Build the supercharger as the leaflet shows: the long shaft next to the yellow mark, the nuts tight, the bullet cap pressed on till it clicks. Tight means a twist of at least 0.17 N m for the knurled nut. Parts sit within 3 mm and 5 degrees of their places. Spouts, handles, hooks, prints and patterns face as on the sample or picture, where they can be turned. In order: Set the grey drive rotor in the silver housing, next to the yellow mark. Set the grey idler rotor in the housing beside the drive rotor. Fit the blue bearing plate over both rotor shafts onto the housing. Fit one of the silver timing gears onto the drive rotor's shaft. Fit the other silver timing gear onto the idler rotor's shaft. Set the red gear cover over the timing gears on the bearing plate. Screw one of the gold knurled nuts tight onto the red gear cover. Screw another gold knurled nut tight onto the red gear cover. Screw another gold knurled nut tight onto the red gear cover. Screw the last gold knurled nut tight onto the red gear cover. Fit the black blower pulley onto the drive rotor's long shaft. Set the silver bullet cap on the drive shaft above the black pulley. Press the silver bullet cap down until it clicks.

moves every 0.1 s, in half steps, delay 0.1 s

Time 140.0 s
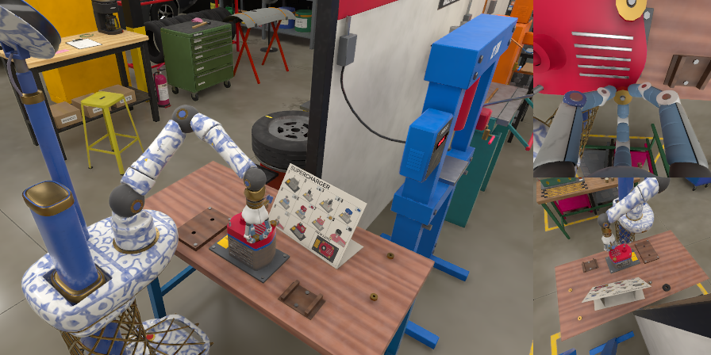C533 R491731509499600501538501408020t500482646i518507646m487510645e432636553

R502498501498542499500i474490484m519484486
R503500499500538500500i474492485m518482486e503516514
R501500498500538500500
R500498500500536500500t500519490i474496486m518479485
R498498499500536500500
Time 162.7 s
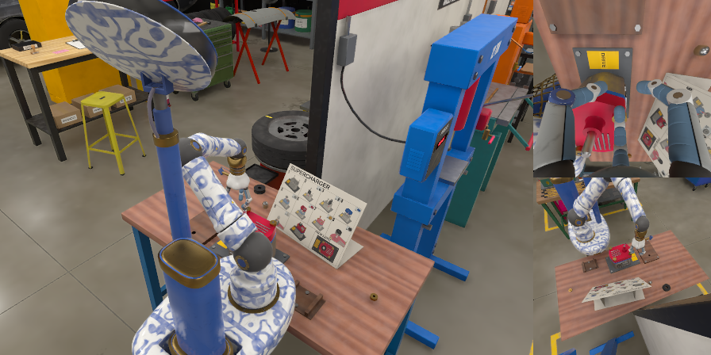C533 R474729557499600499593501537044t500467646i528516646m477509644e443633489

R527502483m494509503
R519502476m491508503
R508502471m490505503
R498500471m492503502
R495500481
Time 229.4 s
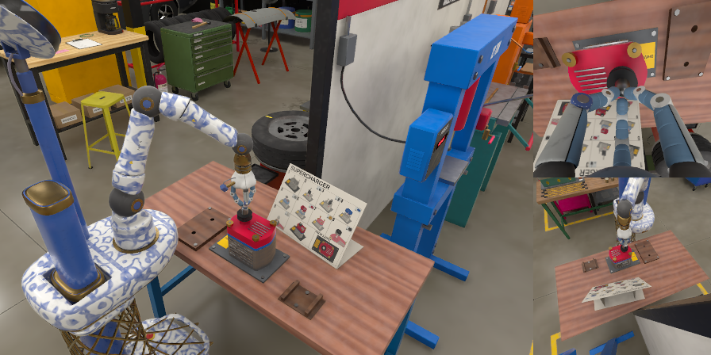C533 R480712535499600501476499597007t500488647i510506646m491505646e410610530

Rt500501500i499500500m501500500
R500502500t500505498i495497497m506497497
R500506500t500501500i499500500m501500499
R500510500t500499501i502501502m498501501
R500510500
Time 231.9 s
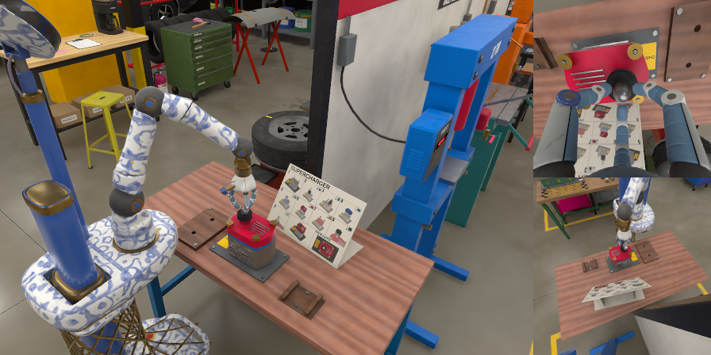C533 R480717535499600501476499597036t500474646i522513647m478513647e411612532

hold
hold
R500500500t500501500i498499500m502499500
Rt500507500i493496500m507496500
Rt500512500i489494500m511494500
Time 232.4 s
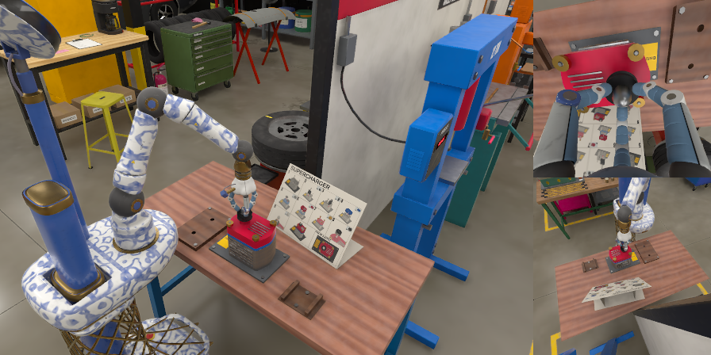C533 R480719535499600501476499597034t500475646i522512647m478513647e412612533

Rt500502500i497498499m503498499
Rt500504497i494496496m506496496
Rt500508495i489493493m511493493
Rt500511495i486492493m513492493
Rt500510496
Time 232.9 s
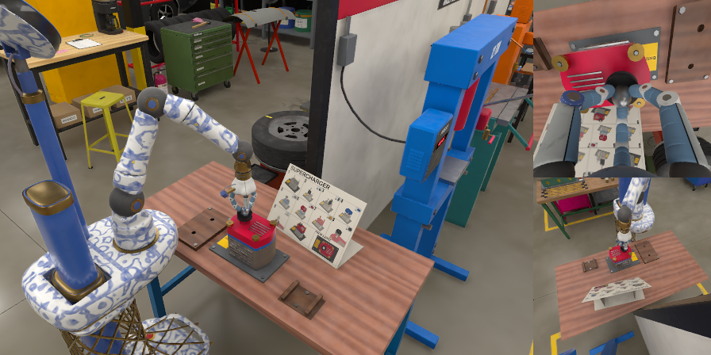C533 R480719535499600501476499597023t500480646i517510646m483510646e412612533

hold
Ri488493494
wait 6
R501496498
R501494498
Ri488492493
hold
R500494500
hold
hold
Rt500505498i494496497m506496497
R501492498t500501500i499500500m500501500
Rt500499500i501500500m499501500
Rt500498500i501500500m498501500
Rt500497500i501500499
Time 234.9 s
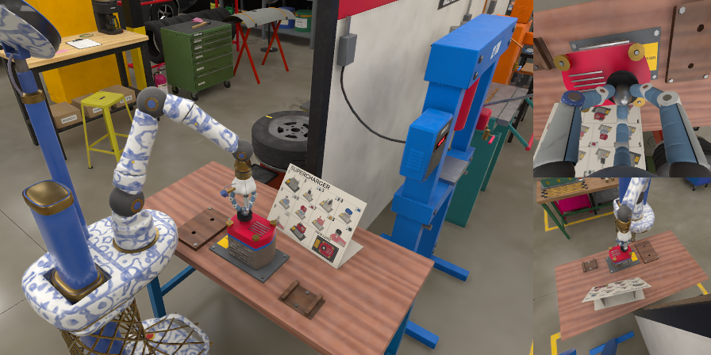C533 R480718534499600501476499597026t500479646i519511647m482511647e412612533

Rt500497500i502501499m498501500
Rt500496500i504503499m496502500
Rm496502500
Rt500497500i503502500
Rm498501500
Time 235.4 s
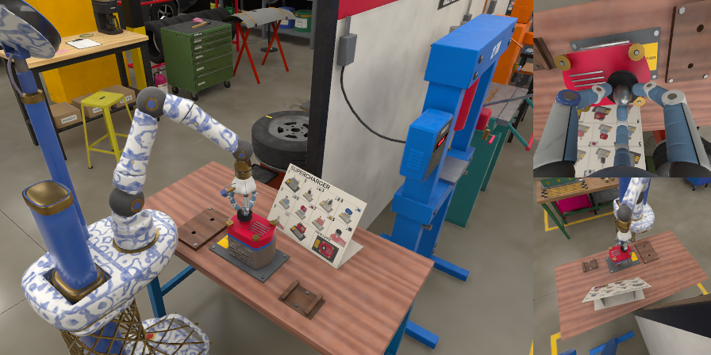C533 R480718534499600501476499597036t500474646i523513646m478513646e412612532

R499500502
R499502502
hold
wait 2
R500484500t500494500i505503500m494503500
R498464499t500488500i510506500m490506500
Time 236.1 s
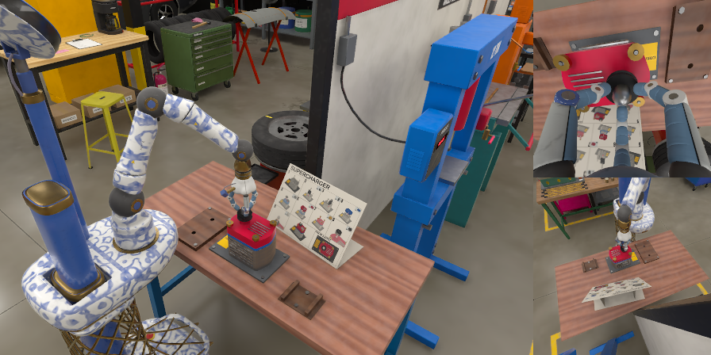C533 R480718535499600501476499597038t500473646i523514646m477513646e412612533

R496434498t500485500i513507500m487508500
R494412498m490506500
R493404497
R491412496
R491434496
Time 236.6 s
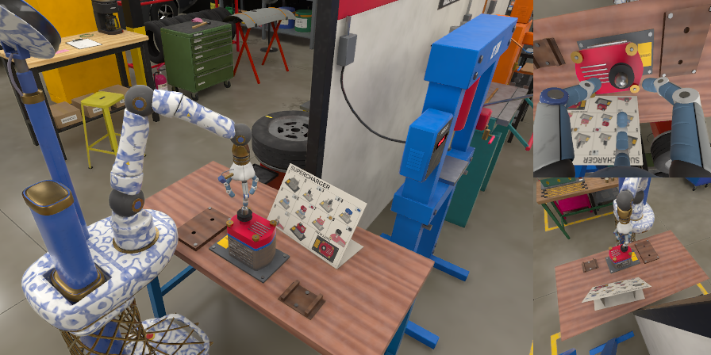C533 R479701534500600501476499597068t500458646i536521646m464521647e405607525

R494458498
R497480501
hold
R500500500
hold
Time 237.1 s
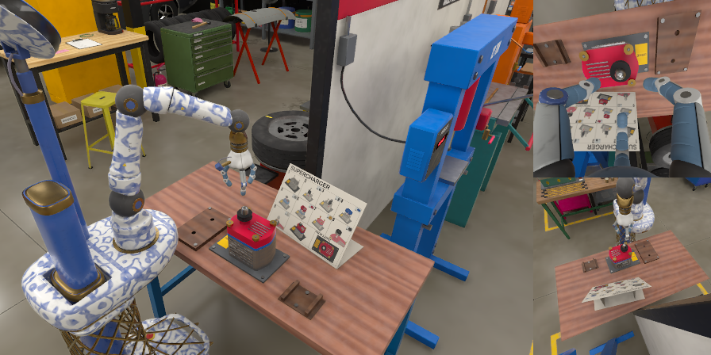C533 R478691534500600501476499597070t500457646i537521646m463521647e401606520

hold
hold
hold
hold
hold
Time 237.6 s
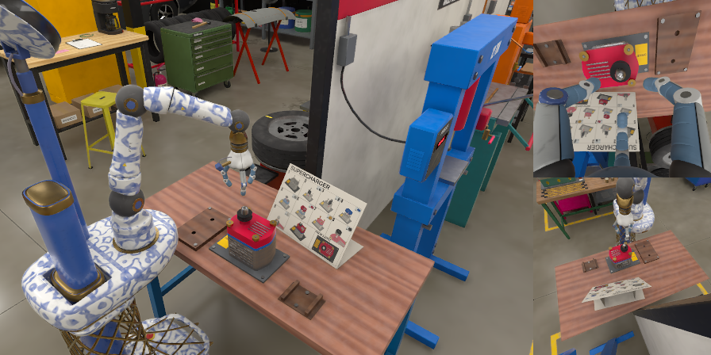C533 R478691534499600501476499597070t500457646i537521646m463521647e401606520

hold
hold
hold
hold
hold
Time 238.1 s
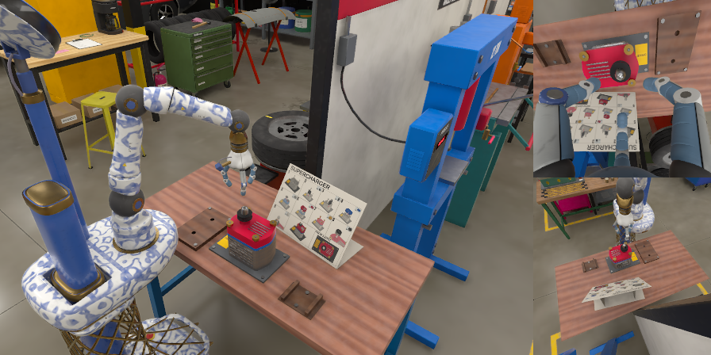C533 R478691534499600501476499597070t500457646i537521646m463521647e401606520

done
